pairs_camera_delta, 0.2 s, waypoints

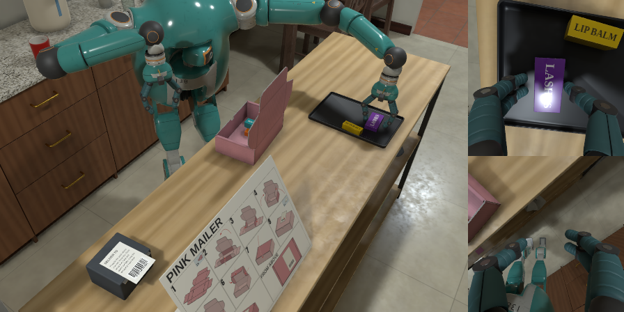R -229 -160 1394, 5 84 55, -94 22 -26, 60, tips 0 -39 146, 12 38 147, -12 38 147. L 515 -132 1580, -9 83 55, -86 -34 37, 56, tips 0 37 146, 12 -36 147, -12 -36 146. Base. Camera 995, 0 -74 -68

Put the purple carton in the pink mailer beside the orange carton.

R: grip=+1 thumb thumb_x=+0 thumb_y=+0 thumb_z=+0 index index_x=+0 index_y=+0 index_z=+0 middle middle_x=+0 middle_y=+0 middle_z=+0 | L: position x=+1 y=+0 z=+0 grip=-9 thumb thumb_x=+0 thumb_y=-5 thumb_z=+0 index index_x=+0 index_y=+5 index_z=+0 middle middle_x=+0 middle_y=+5 middle_z=+0 | base forward=+0 left=+0 turn_left=+0.0
